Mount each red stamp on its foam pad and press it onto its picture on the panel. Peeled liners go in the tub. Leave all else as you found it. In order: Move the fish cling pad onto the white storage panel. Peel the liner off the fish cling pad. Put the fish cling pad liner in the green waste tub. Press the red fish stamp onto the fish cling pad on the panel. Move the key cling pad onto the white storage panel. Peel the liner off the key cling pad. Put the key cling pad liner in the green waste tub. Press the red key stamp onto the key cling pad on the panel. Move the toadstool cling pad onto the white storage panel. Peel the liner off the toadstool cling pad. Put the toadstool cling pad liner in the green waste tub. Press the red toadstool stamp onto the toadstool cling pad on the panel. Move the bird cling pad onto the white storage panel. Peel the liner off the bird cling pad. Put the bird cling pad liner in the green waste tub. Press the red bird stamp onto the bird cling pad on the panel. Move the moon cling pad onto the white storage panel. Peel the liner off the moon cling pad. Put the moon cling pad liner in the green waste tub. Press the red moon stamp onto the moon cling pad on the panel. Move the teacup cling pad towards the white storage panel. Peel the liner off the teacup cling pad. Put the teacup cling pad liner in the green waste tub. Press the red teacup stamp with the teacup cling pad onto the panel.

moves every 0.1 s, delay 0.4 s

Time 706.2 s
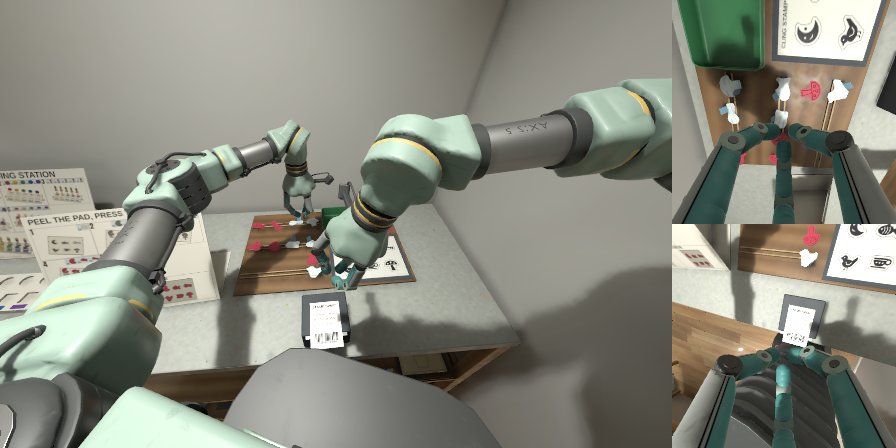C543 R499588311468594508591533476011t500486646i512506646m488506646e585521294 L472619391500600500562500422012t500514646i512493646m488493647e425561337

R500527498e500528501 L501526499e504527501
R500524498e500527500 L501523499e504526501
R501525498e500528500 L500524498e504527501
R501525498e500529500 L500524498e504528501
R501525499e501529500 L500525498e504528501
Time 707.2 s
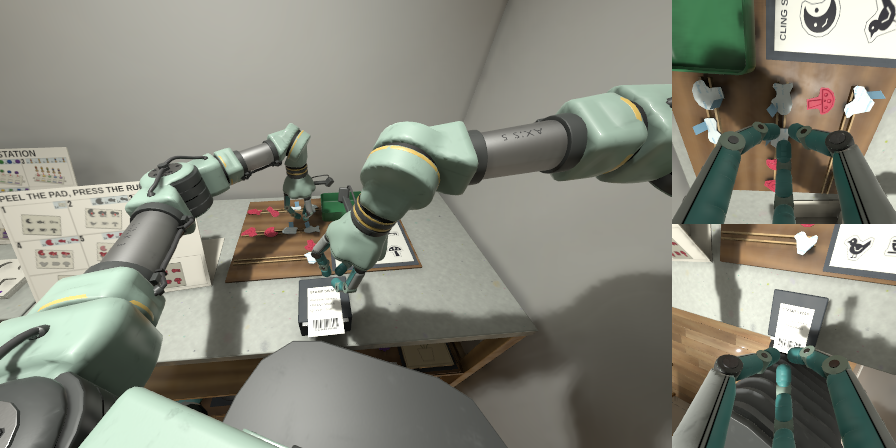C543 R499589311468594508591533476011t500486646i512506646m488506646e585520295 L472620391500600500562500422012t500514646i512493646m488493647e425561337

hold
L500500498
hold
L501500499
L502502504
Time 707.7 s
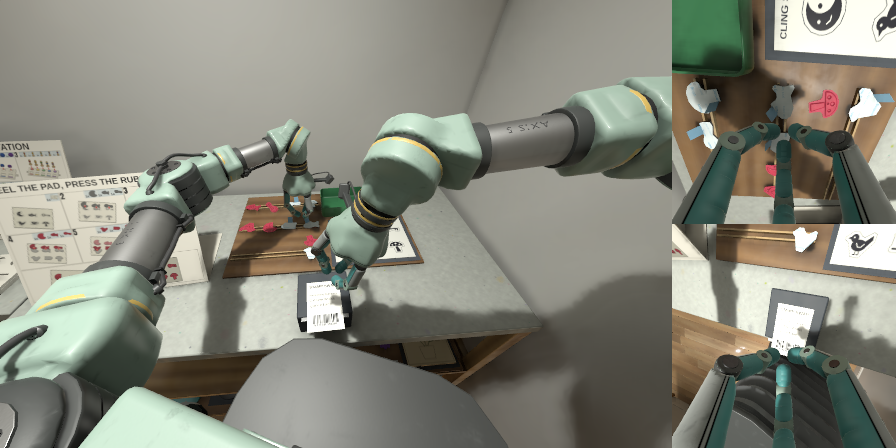C543 R499587311468594508591533476011t500486646i512506646m488506646e585520294 L472618391500600500562500422012t500514646i512493646m488493647e426561337

L503506509
L503511513
L504514514
L503517510
L502517505
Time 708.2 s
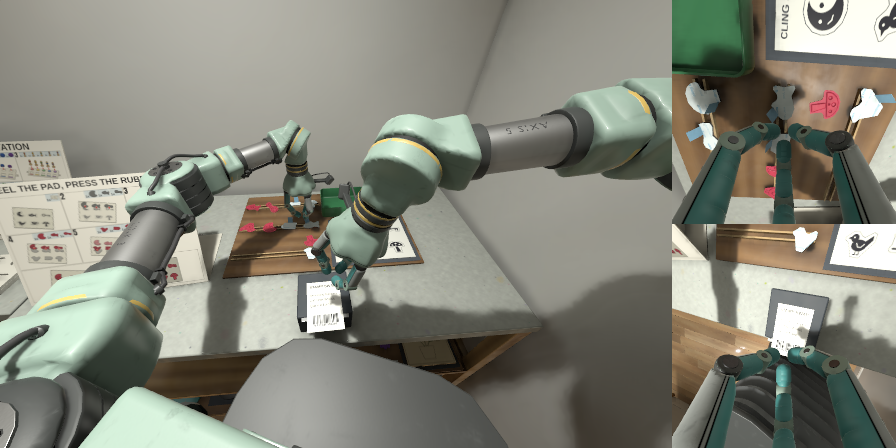C543 R499588311468594508591533476011t500486646i512506646m488506646e585520295 L472619392500600500562500422012t500514646i512493646m488493647e426561337

L501515500
L500511499
hold
L501502498
hold
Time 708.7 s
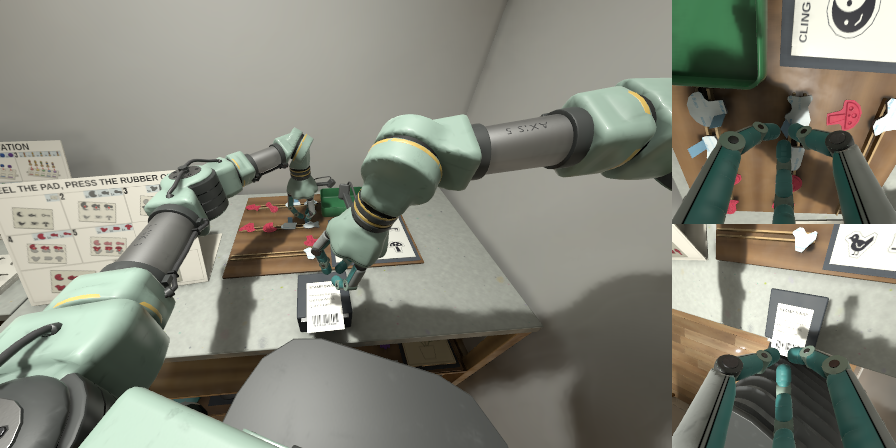C543 R499588311468594508591533476011t500486646i512506646m488506646e585520294 L473626396500600500562500422012t500514646i512493646m488493647e432564339

L501499498t500495500i496502500m504503500
hold
Lt500495500i496503500m504503500
Li495503500m505503500
Lt500499499i498501499m502501499
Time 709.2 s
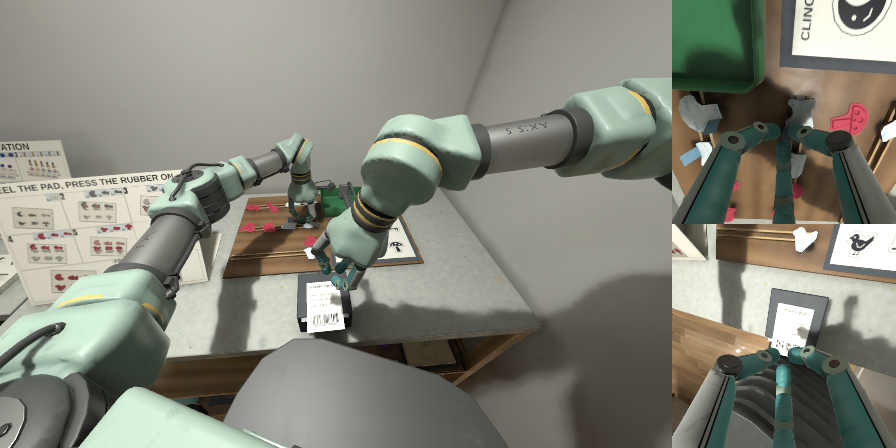C543 R499588311468594508591533476011t500486646i512506646m488506646e585520294 L473628396500600500562500422012t500514646i512493646m488493647e432566338

Lt500490495i488507492m513507492
Lt500482489i479513483m521513483
Lt500477485i474516477m527516476
Lt500479486m525515478
Li475515479
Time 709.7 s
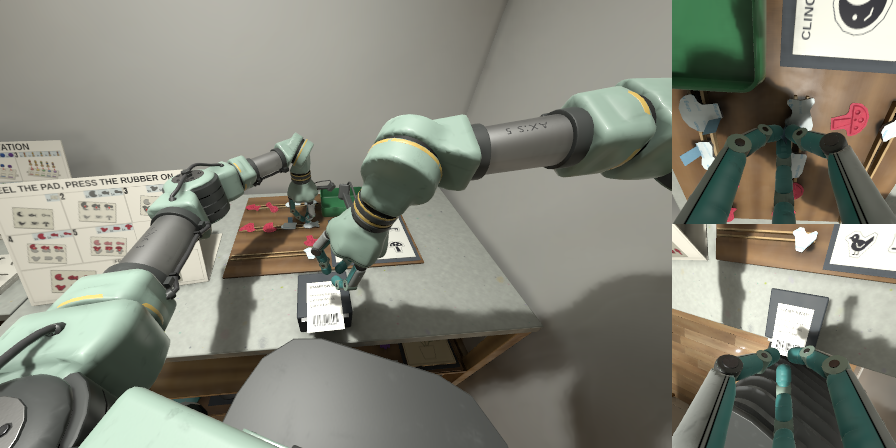C543 R499588311468594508591533476011t500486646i512506646m488506646e585520295 L473628397500600500562500422003t500510647i508495647m493496647e432566338

Lm525515479
hold
hold
L500491498500499500500
L501483498500495501500
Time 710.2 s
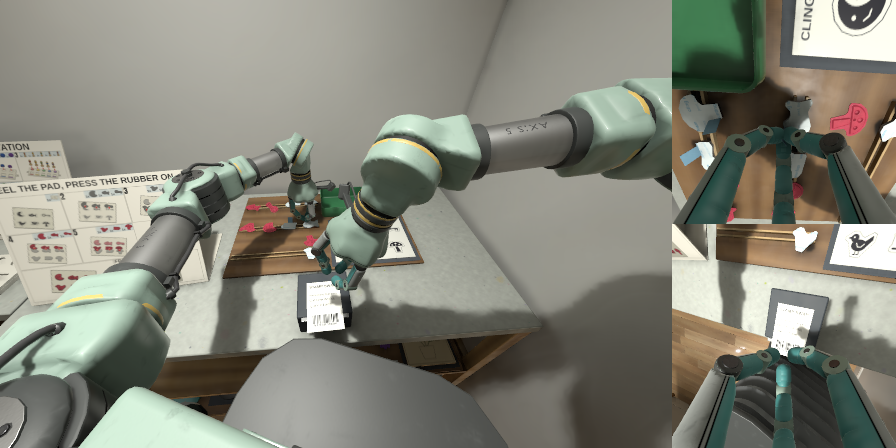C543 R499588311468594508591533476011t500486646i512506646m488506646e585520295 L473628397500600500562500422000t500507645i505496645m495497645e432566339

L502474498501485502500
L504471497502474503500
L509471495503463503500
L515474493504455504500
L521480491504451504500
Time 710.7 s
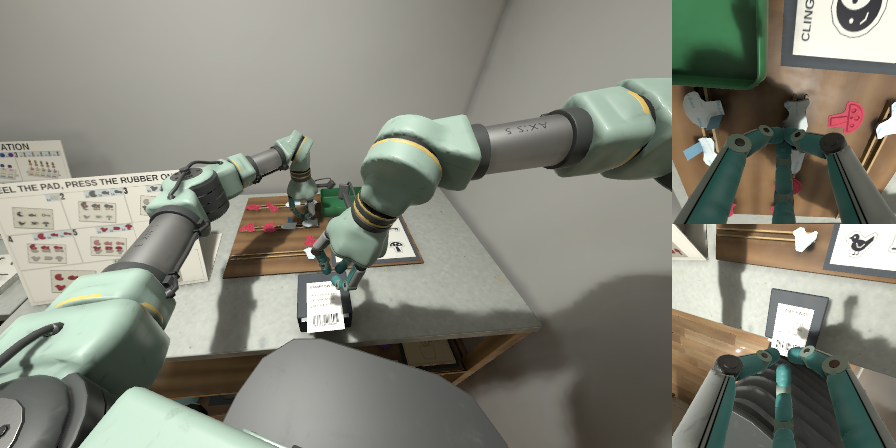C543 R499588311468594508591533476011t500486646i512506646m488506646e585520294 L473626396500600500565500424000t500507645i505496645m495497645e432565339

L524487489505449504500
L525492489506449504500
L525496489507449504500
Re501503501 L524498489508449503500e523500502
L524499489508449503500e524498501
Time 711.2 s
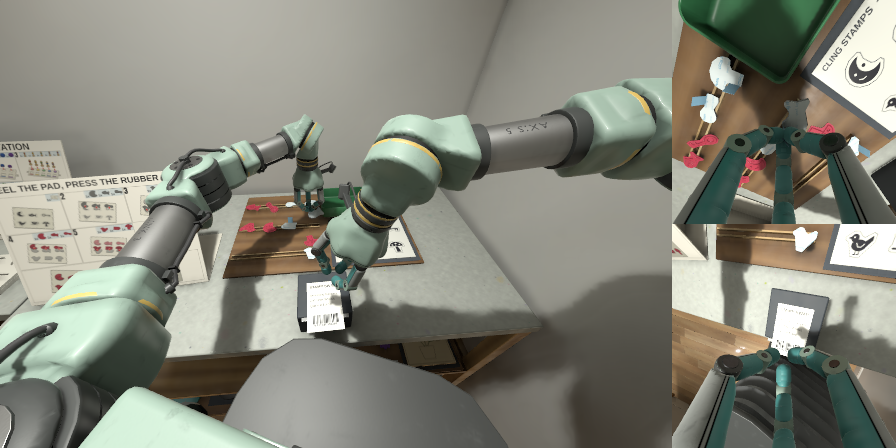C543 R499588311468594508591533476011t500486646i512506646m488506646e585520295 L478616395494600502595507470000t500507645i505496645m495497645e435560339

L523498489509449502500e524494502
L523498490510449502500e525494501
L522499490511449502500e524496500
L522499490512449502500e526497500
L522498490512449501500e527498500
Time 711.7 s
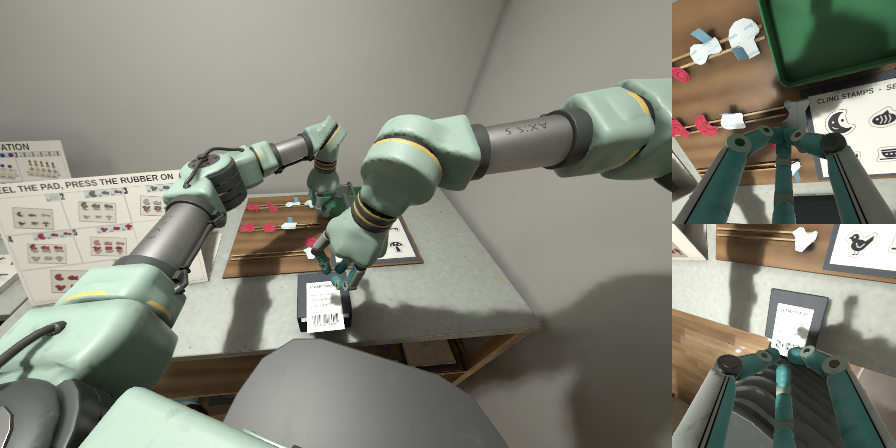C543 R499588311468594508591533476011t500486646i512506646m488506646e585521295 L488615391486599505590510542000t500507645i505496645m495497645e442559340

Re501502501 L522498490513450501500e527495499
L522499490514450500500e527497498
L523499490515450500500e529495497
L523499490515450500500e531497496
L524500489516451500500e532498495
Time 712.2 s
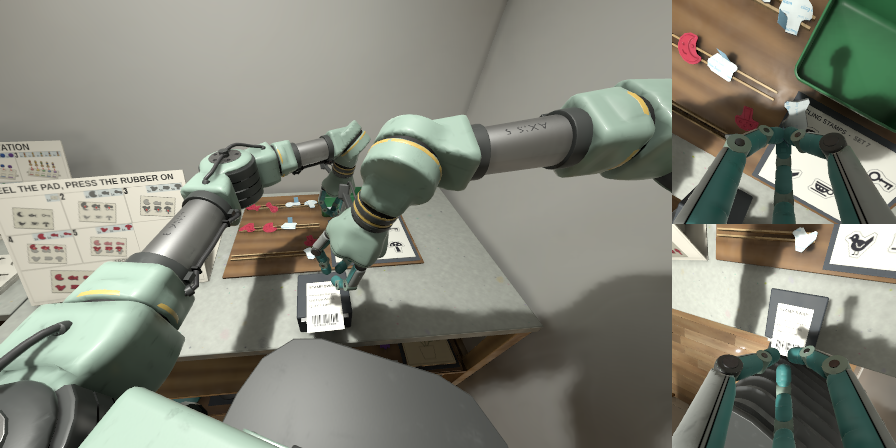C543 R499588311468594508591533476011t500486646i512506646m488506646e585521295 L497615387479597508539501592000t500507645i505496645m495497645e451557340

L524503489516451499500e534502495
L524507489517451499500e533504493
L521514491518451499500e532507493
L518520492518453499500e531511492
L511525494517458499500e525516493
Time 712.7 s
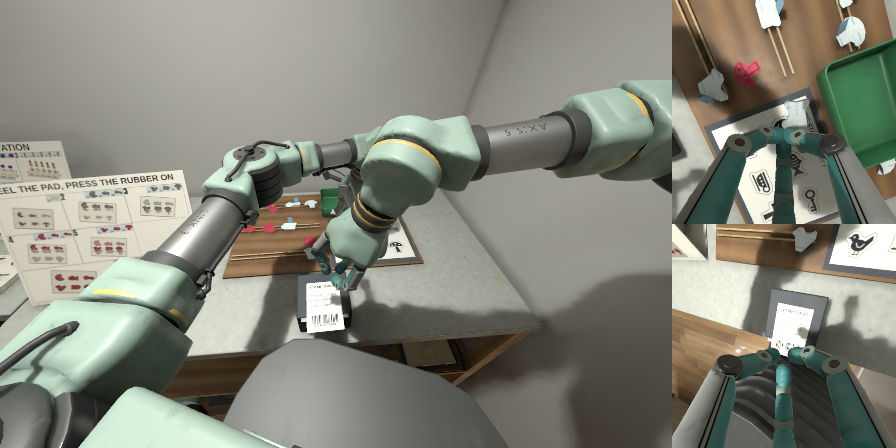C543 R499588311468594508591533476011t500486646i512506646m488506646e585521295 L506615384472595511470480593000t500507645i505496645m495497645e462555339

L506527496515466499500e518519494
L502524497510478499500e512517496
L500520498506488499500
L500512498
Lt500485491i481511485m519512485
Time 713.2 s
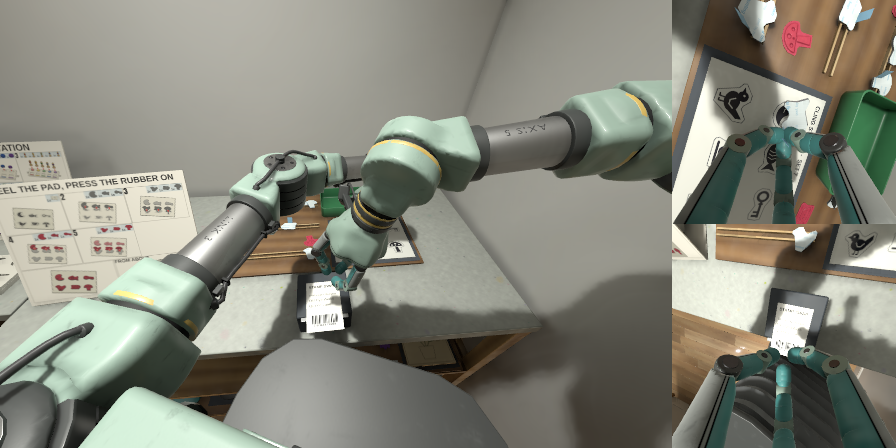C543 R499588311468594508591533476011t500486646i512506646m488506646e585521295 L513622381465593513421463549000t500507645i505496645m495497645e473558337

Lt500495497i493504496m507504496
L499499499t500501500i501500500m499500500
Lt500502500i502499500m498499500
Lt500502500i503498500m497498500
Lt500503499i503498499m497498499
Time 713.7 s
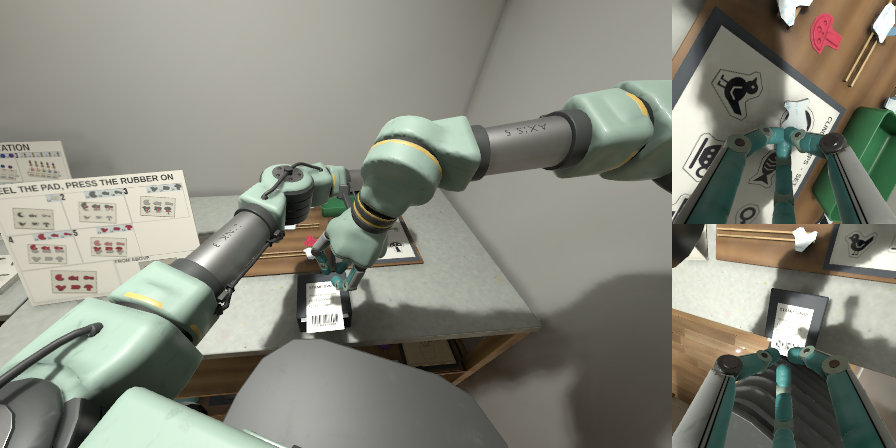C543 R499588311468594508591533476011t500486646i512506646m488506646e585521295 L514629381463592514414461533000t500507645i505496645m495497645e476563336

Lt500514500i511494500m488493500
Lt500518501i516491501m484491501
Lm485492502
hold
Li504498501
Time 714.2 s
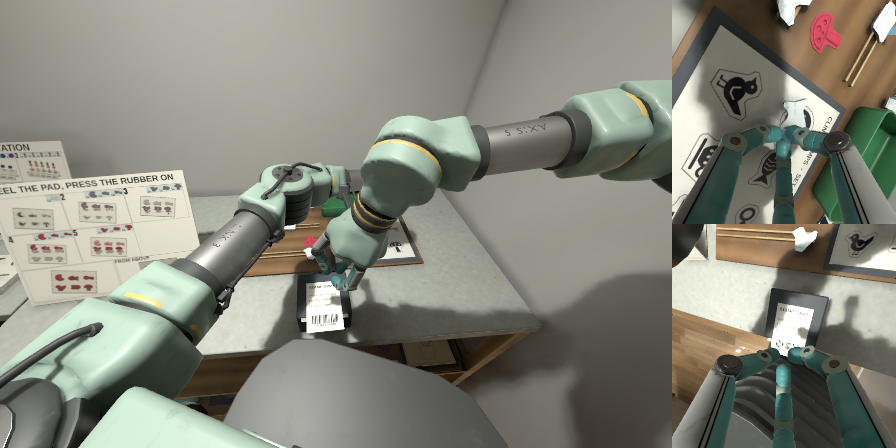C543 R499588311468594508591533476011t500486646i512506646m488506646e585521295 L513630381464592514414461534006t500512645i509494645m491495645e475563336

Lm497498500
Li502499501
Lm498498500
R500499500
R503503507 Li502499501m498499501
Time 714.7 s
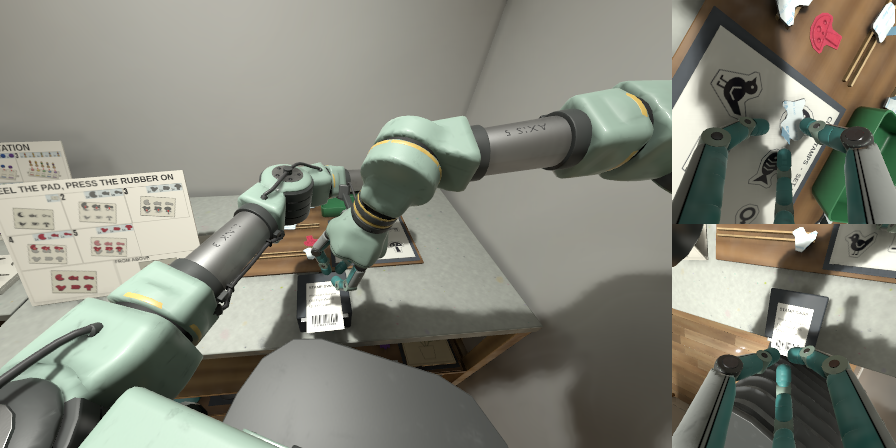C543 R499588311468594508591533476011t500486646i512506646m488506646e585521295 L513629381464592514414461534040t500529646i524486646m476486646e475563336

R506507515 L500498498i503499501
R511512527 L502494498
R514516535 L503489497499500499500
R518520544 L502485498497502495500i501500500m500499500
R520523550501500501500 L497484500495504489500i499500500m501500500
R522526555503502506500 L490488503491507481500
R523527558505503511500 L483493506489508476500
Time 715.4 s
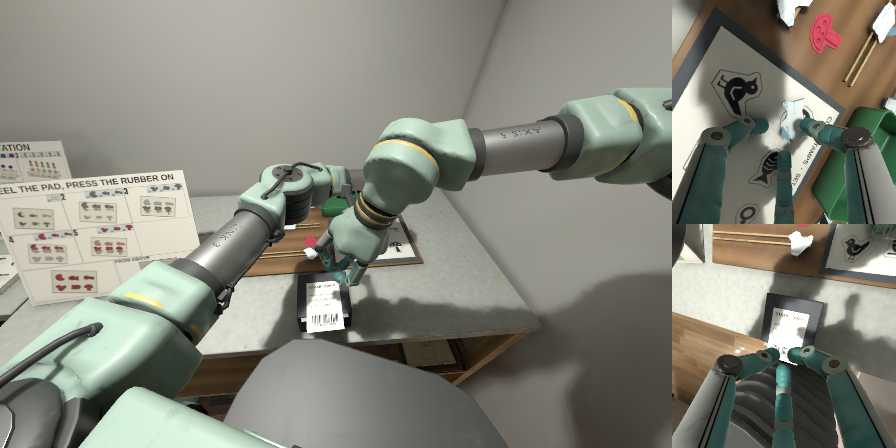C543 R500590316468594508591533476011t500486646i512506646m488506646e586523296 L514629381464592514414461534043t500529646i525486647m474485647e476562336

R525528559507504517500 L481497508489508476500
R526528559508505521500 L482499507491507479500
R527529558509506523500 L489499505494505486500
R527529558509506524500 L494499501
R525529556509506523500
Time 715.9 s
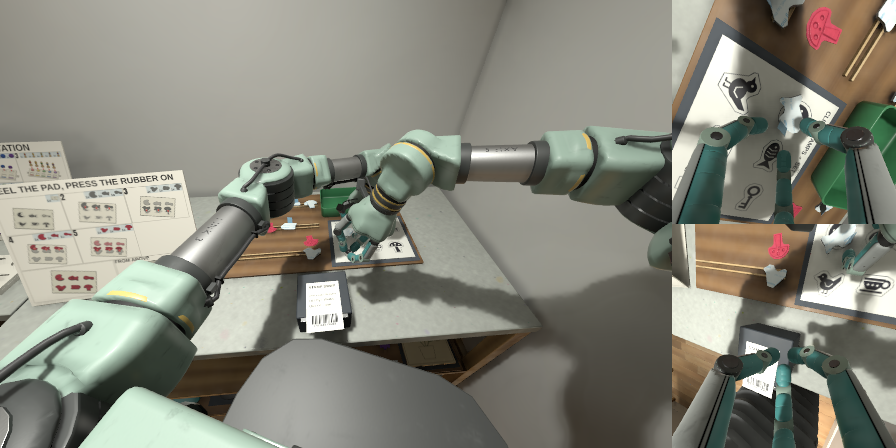C543 R508600336463592510589538476011t500486646i512506646m488507646e591535297 L513625381481598508412479542043t500529646i525485647m474485647e464561339

R523530552509505521500
R517530544507505517500
R511530535506504512500
R504526524503502508500
R500522515502501504500
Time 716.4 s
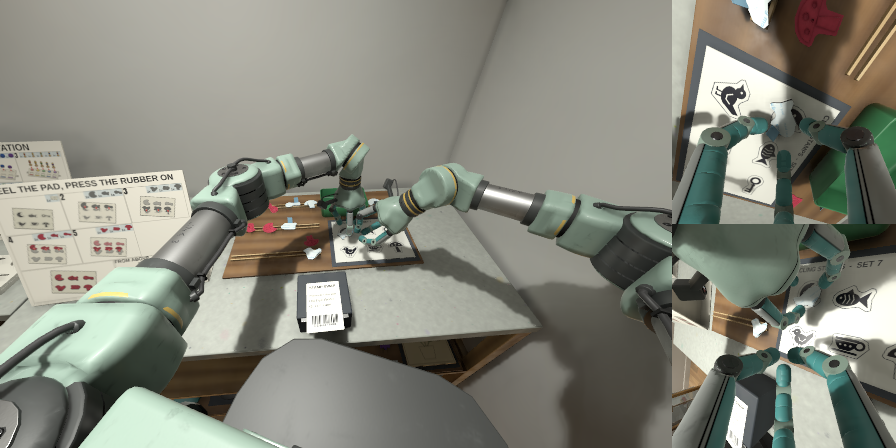C543 R518611361438575523571566476011t500486646i512507646m488507647e601561295 L509625383500600500413500549043t500529646i525485647m474485647e452564340

R499514507
hold
hold
hold
hold
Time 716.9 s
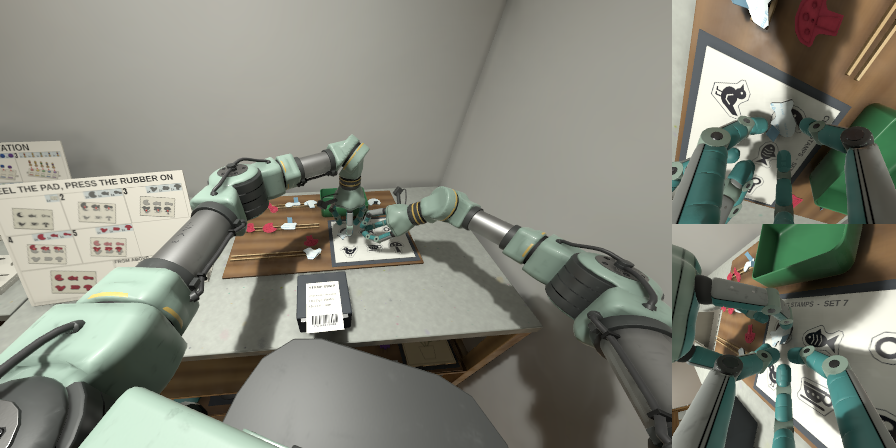C543 R523623376427561530557579478011t500486646i512507646m488507647e596579295 L509625383500600500413500549043t500529646i525485647m474485647e452564340

hold
R499498499 L500499499
R498497499 L500500499
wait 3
L500505498500499500500t500496500i496502499m504503499
L501511498500498500500t500498499i496503498
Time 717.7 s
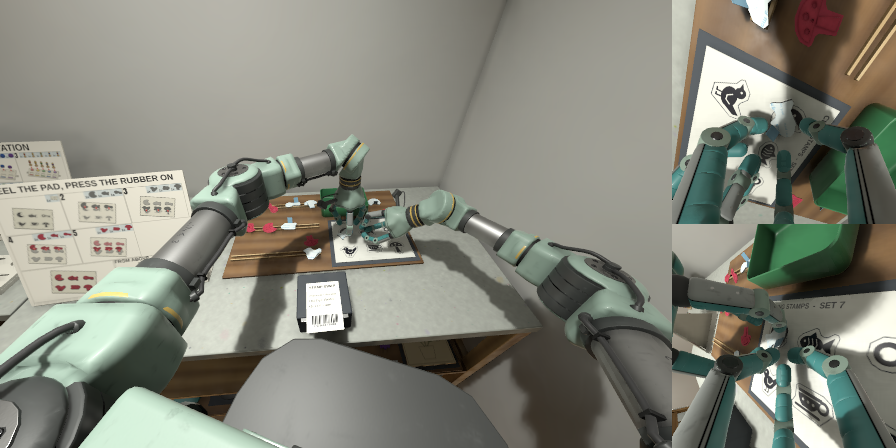C543 R522625377427561531557579478011t500486646i512507646m488507647e594580295 L509625383500600500413500549043t500529646i525485647m474485647e453564340

L501515498t500493498i490506496m510506496
L500513498t500499500i499501500m502501500
L499508499501499500500t500495499i494503498m506503498
Lt500501501i503498502m497498502
Lt500498499i497502499m503502499
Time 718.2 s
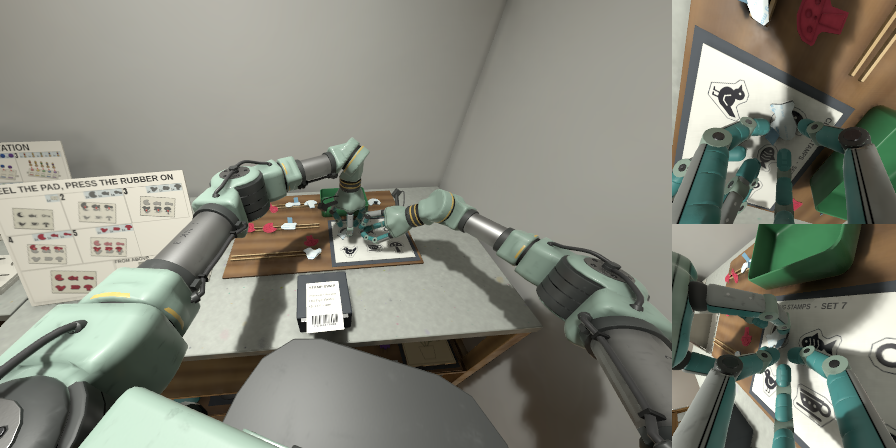C543 R522625377427561531557579478011t500486646i512507646m488507647e594580295 L509627383500600500412500547036t500526646i522487646m477487646e453565340

L500499498t500500501i501500502m500500502
Lt500491501i494504501m504502501
Li498501501m502501501
Lt500496501i497501501m504502501
Lm502501500
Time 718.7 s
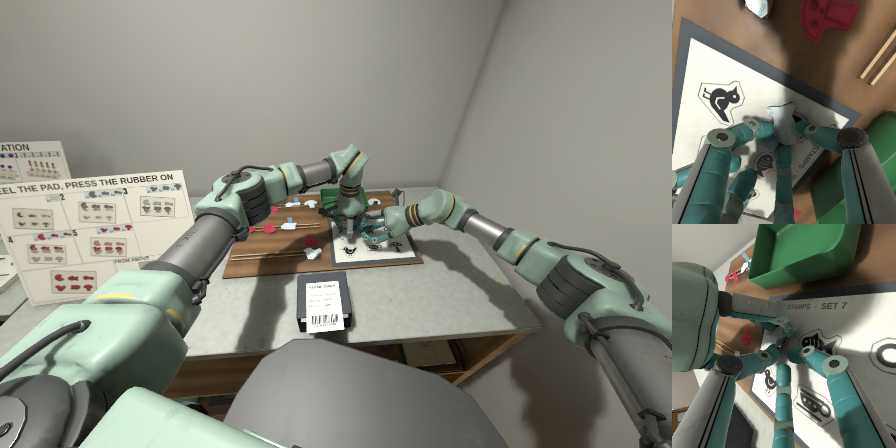C543 R522625377427561531557579478011t500486646i512507646m488507647e594580295 L509631384500600501411500546028t500523645i519489645m481489645e453568339

Lt500494497i493504497m507504497
Lt500489495i487508493m512507493
Lt500485492i482510489m516509490
hold
hold
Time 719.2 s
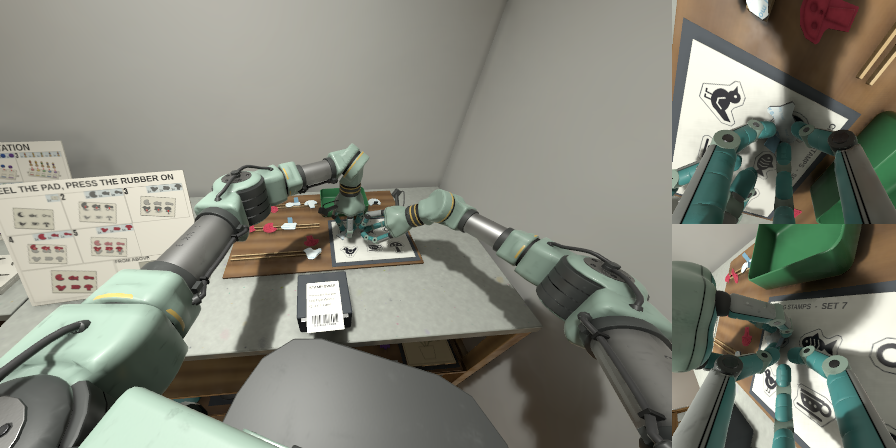C543 R522625378427561531557579478011t500486646i512507646m488507647e594580296 L509630384500600501411500546021t500518647i516491647m485491647e453567340

Li483510490
hold
hold
R495499502501497500500
R489500505501493500500
R484503507500492500500
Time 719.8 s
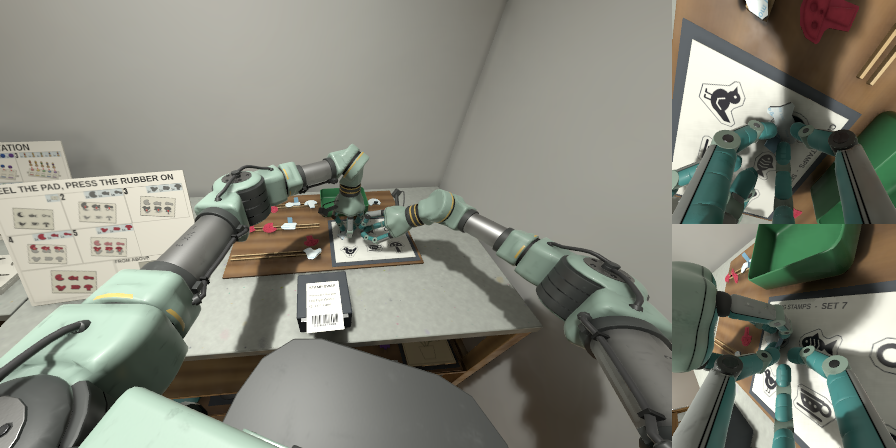C543 R522625378427561531557579478011t500486646i512507646m488507647e594580296 L509630384500600500412500547018t500517646i515491646m487492646e453568340

R483506506500493500500
R485508504
R488509503
R491507501
R494506500
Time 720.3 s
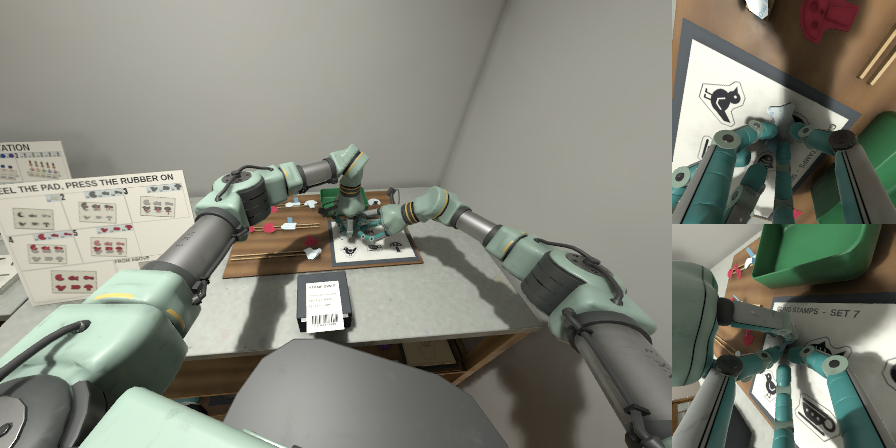C543 R519626379425561526558579482011t500486646i512507646m488507647e589580298 L509630384500600500412500547018t500517646i515491646m487492645e453568340

hold
Ri503500501
L501499499500500500500
R499499499t500504500i500498501m504498500
Ri499497501
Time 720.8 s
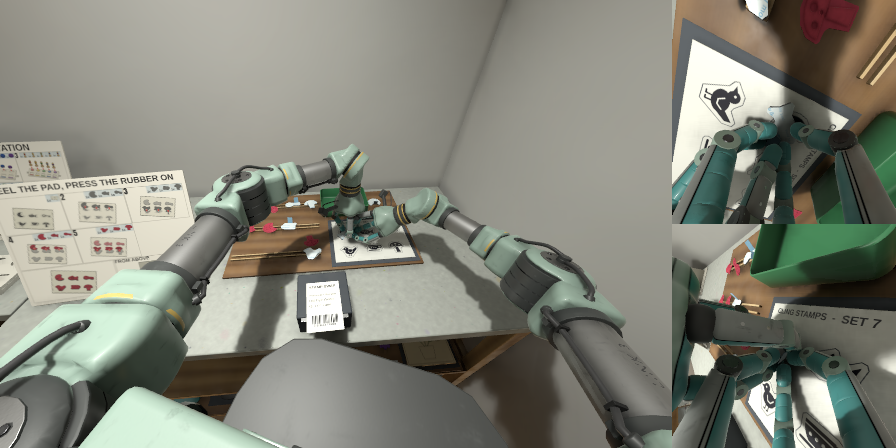C543 R514629381424561524558579483010t500486646i510507646m488507647e582582300 L509630384500600500412500547017t500517646i515491646m487492645e453568340

Rt500505500i498497501m504497500 L500499498
Rt500499500i498496501m505497500
Ri497495500m505497499
Ri497495500
Rt500511495i491492493m511493493
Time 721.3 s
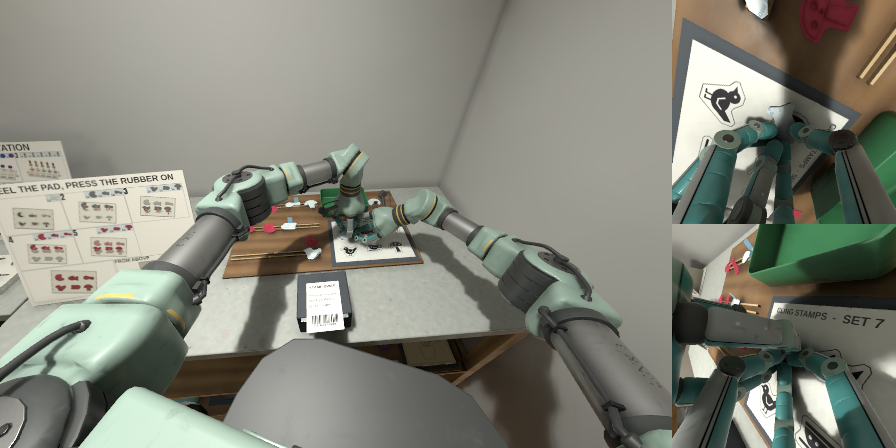C543 R514630381424561524559579483007t500488647i508507646m491506647e582582301 L509630384500600500412500547017t500517646i515491646m487492645e453567340

Rt500520490i481487484m521488484
Rt500526485i474483476m529484475
R500495499t500523486
R500494499 L501500498
R499492499t500522486m528483476
R499491499
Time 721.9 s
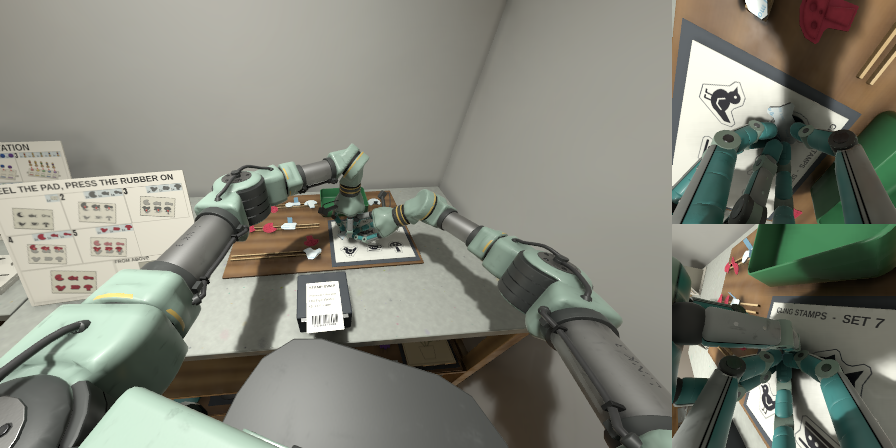C543 R514630381424561524559579483001t500489646i504504646m493504647e582582300 L509630383500600500412500547017t500517646i515491646m487492645e453567339

R499490498
hold
hold
R499494499i477483478
R499496499
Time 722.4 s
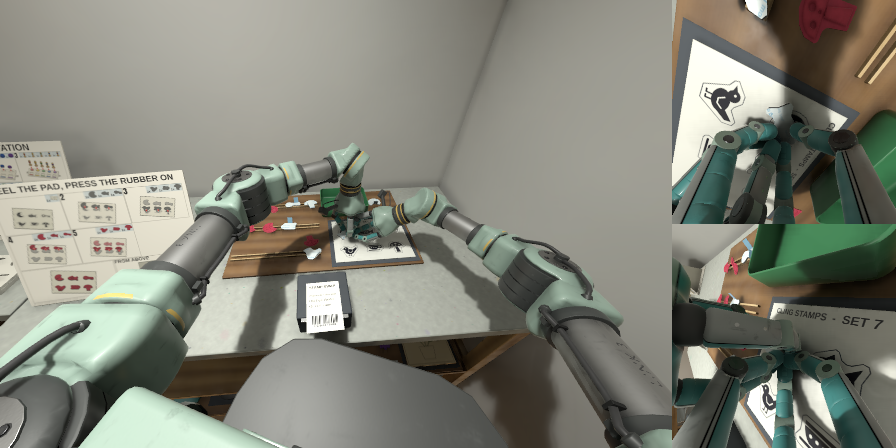C543 R514629381425562524559579483000t500491646i503505645m493505647e582582301 L509630384500600501412499547017t500517646i514491646m487492646e453567339

R499497499
hold
hold
hold
L500498498500500500500
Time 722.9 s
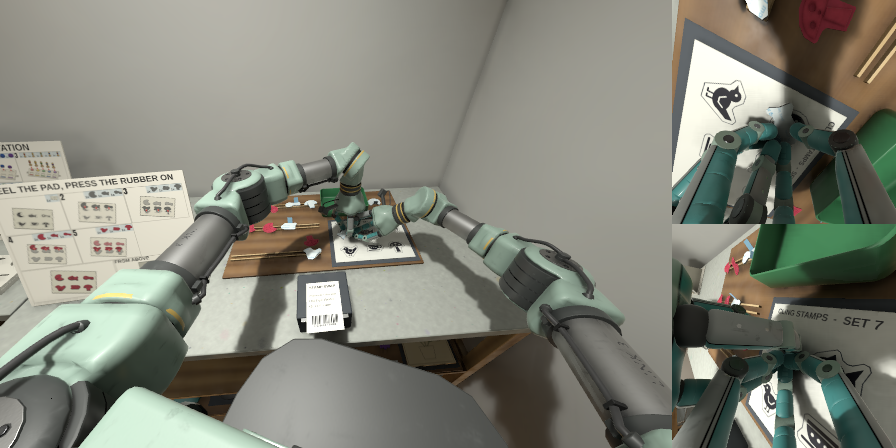C543 R514629381425562524560579483000t500492646i503506645m493505647e582581301 L509629384500600501412499547017t500517646i514491646m487492646e453567339

hold
hold
L500500498
Ri477483479
L500499498500500500500
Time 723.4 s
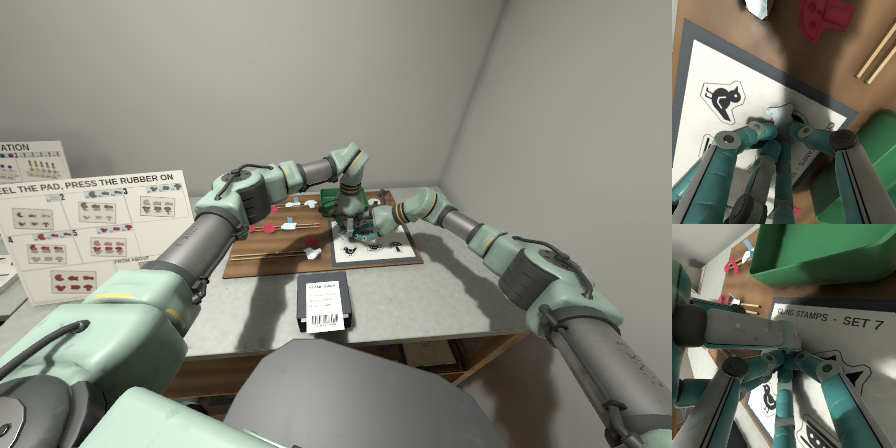C543 R514629381425562524559579483000t500492646i503505645m493505647e582581301 L509629384500600501412499547017t500517646i514491646m487492646e453567339

Rm527483475
Ri478483478 L500499498
Rm526483476
Ri479483479
Lt500488495i486509492m513509492
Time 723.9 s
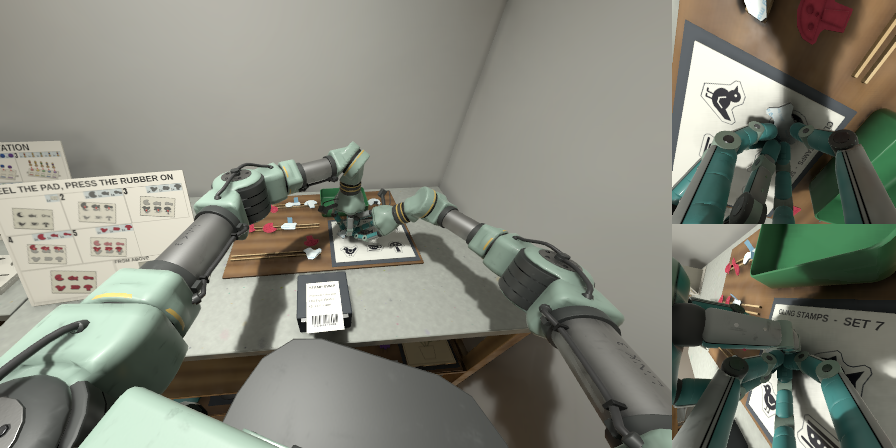C543 R514629381425561524559579483000t500492646i503505645m493505647e582581301 L509629384499600501412499547017t500517646i514491646m487491646e453566339

Lt500496497i494505496m505504496
Ri478483479m527483476 Lt500506500i505499500m495498500
Lt500510501i509496501m490496501
Lt500510501i510495501m489495501
Lt500510502i510494502m492496501
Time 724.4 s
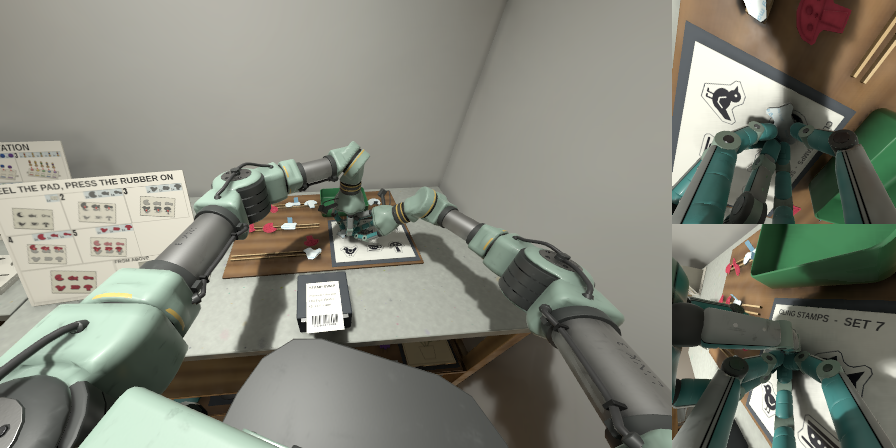C543 R514628381425561524559579483000t500492646i503505645m493505647e582581301 L509629384499600501412499547017t500517646i514490646m487491646e453566339

Ri478484480m529485476 Lt500509502m497499500
Ri479484481 Lt500507502i501499500
Ri480484482m529486477 L500498498i499500500
Rt500514491i485487488m524489483 L500494498t500498500i498501500m501500500
Rt500513493i487488490m522491486 L500487498t500496499
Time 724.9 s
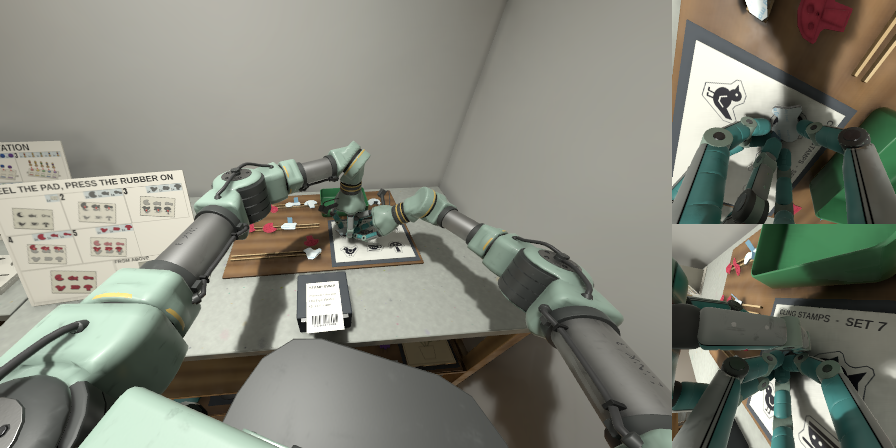C543 R514628381425561524559579483000t500492645i501505643m492502646e582582301 L509629384499600501412499547038t500527646i524487647m477486647e453566339

Rm522491485 L498478498
R501497497t500513492 L497472499t500497499
R504492496 L496472500t500498500
R511488494 L496478500
R519486492 L497487499499500500500
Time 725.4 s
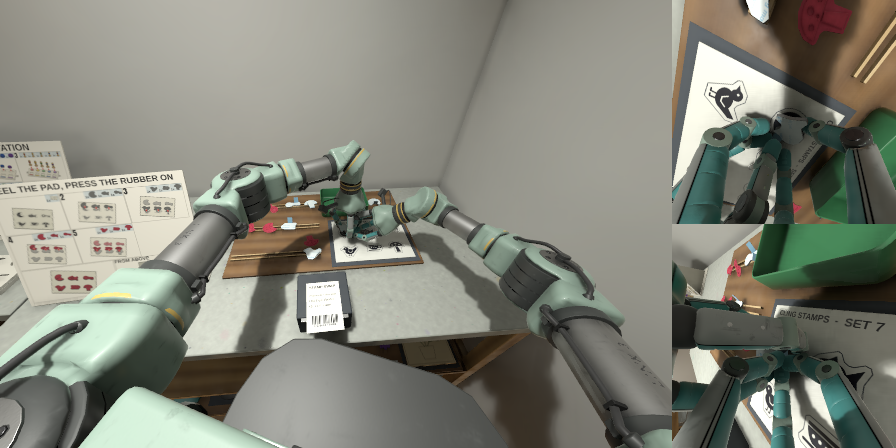C543 R514628381424561524558579483000t500493645i501504643m492502647e582582300 L509627383499600501412499547039t500529647i523487647m477487647e453566339

R524487491
R525490491
R520493492
hold
hold
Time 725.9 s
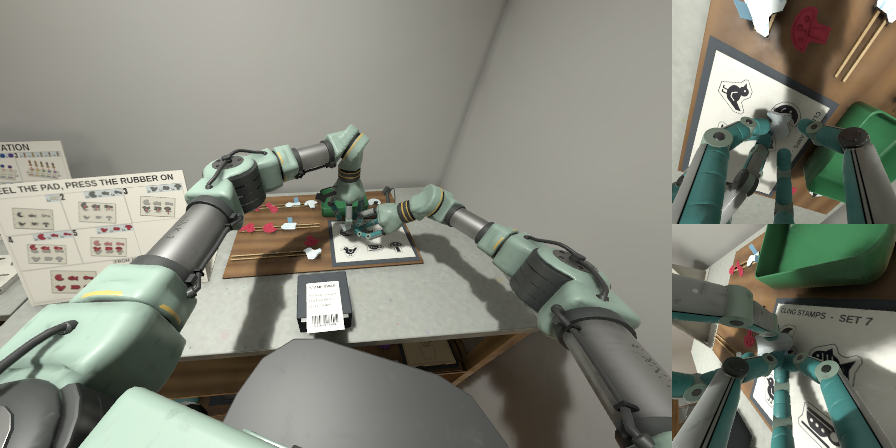C543 R518625380425561525559579483000t500493645i501504644m492502646e586580300 L507619384499600500412499547037t500526647i523487647m477487647e452560340

R500498498500499500500
hold
hold
hold
R491500501
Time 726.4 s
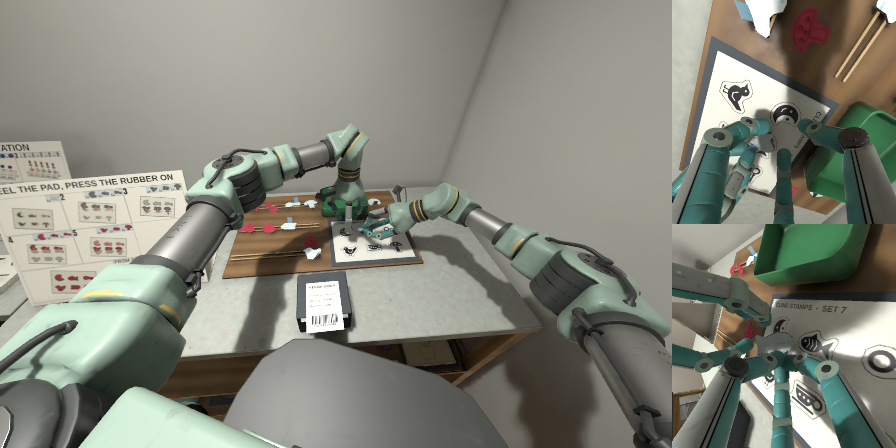C543 R524623378424561524558579484000t500493645i501504644m492502646e592579297 L507619384499600500412500547037t500526647i523487647m477487647e452560340

R482502503
R473507505
R473511506
R479514504500501500500
R487513502t500510494i490491492m517493489
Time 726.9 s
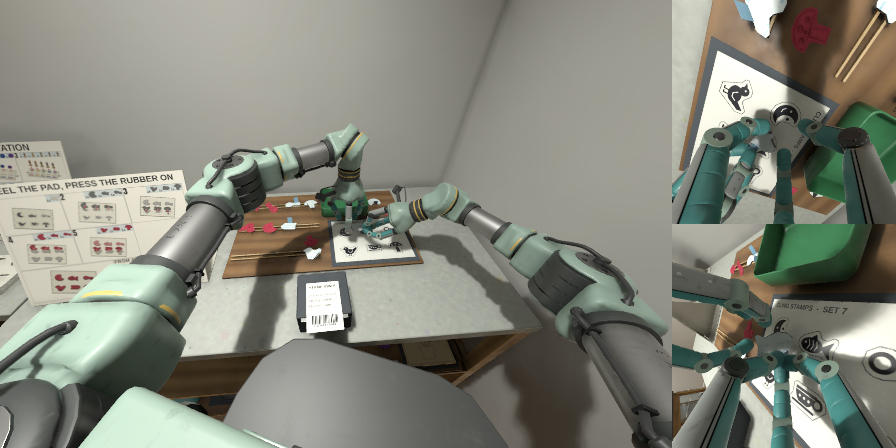C543 R523623378424561524559579484000t500493645i501504644m492502646e591579297 L507619384499600500412499547037t500526647i523487647m477487647e452560340

R495509500t500504498i496497498m506497497
Rt500499500i501500500m499500500
Rt500498500i502501500m498501500
Rt500497500i503501500m498502500
Rt500497499i504502500m498502499
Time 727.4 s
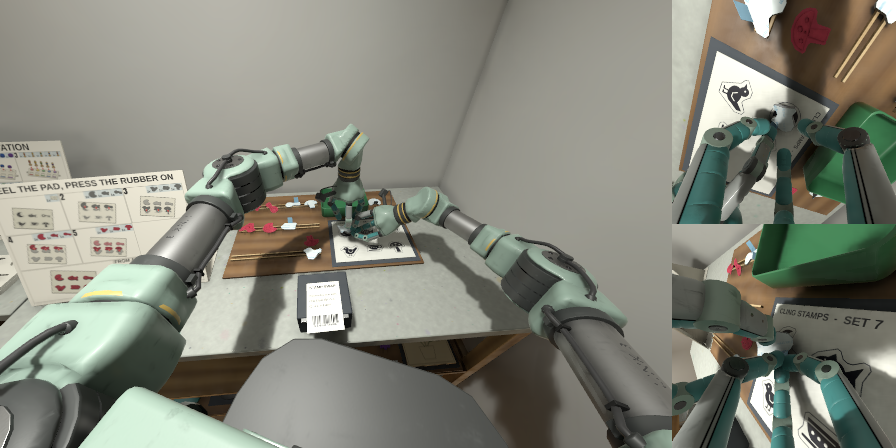C543 R514629381424561524558579483000t500492645i501504644m491502647e583582300 L507619384499600500412500547037t500526647i523487647m477487647e452560340

Rt500492500i509503501m495505499
Rt500494501i510503502
Ri509502502m497504500
Ri506501502
hold
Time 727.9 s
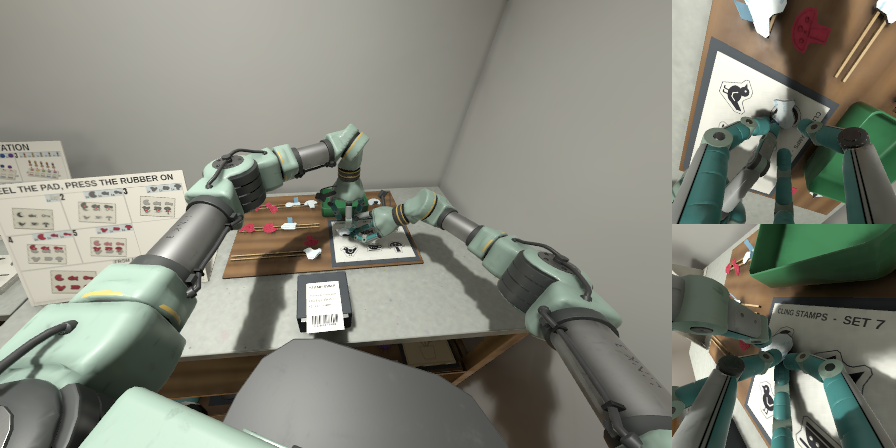C543 R514629381424561524558579483005t500488645i504506644m488504647e582582300 L507619384499600500412500547037t500526647i523487647m477487647e452560340

Rm500501500
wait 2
R500498497
R503496496
R508493495t500504500i497498500m503498500
R514490494t500504498i496498498m504498498
R518488493t500511495i487492493m513493493
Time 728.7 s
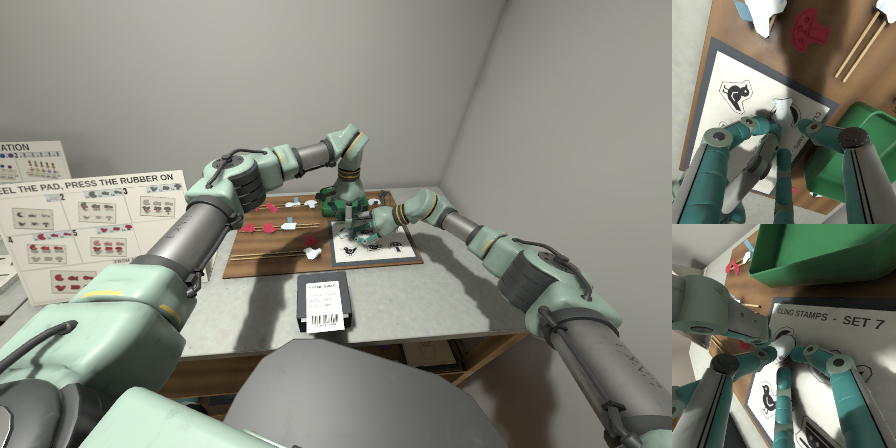C543 R514629381424561524558579483019t500482647i515509646m485509646e582582300 L507619384499600500412500547037t500526647i523487647m477487647e452560340

R519488492t500502499i498499499m502499499
R518490492t500507497i491495495m508495496
R512493494t500496503i505503504m495503504 L501503498500498500500
Rt500501500i498499500m501499500 L502509498500496499500
Rt500495502i505503503m495503503 L503514497501494499500
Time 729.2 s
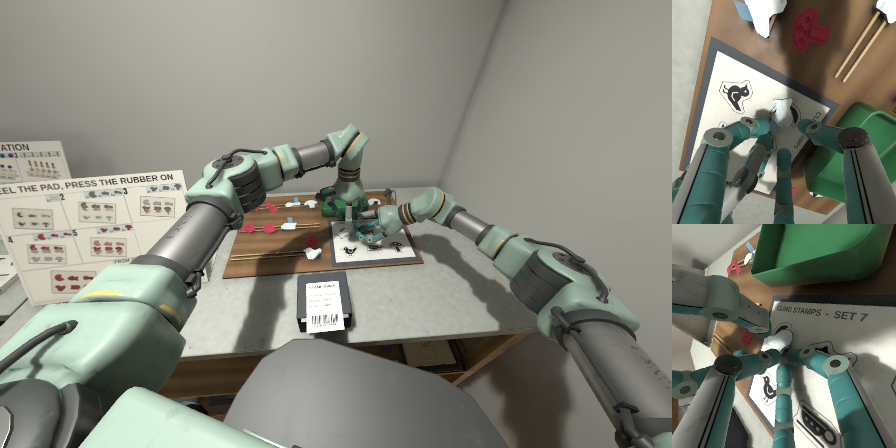C543 R519627380424561525558579483003t500490644i508505643m492505643e586581299 L507619384499600500412500547037t500526647i523487647m477487647e452560340

Rt500497502m497502502 L502515498501493499500
Rt500497502i504502502 L501511498
L501506498500497500500
hold
L500499498
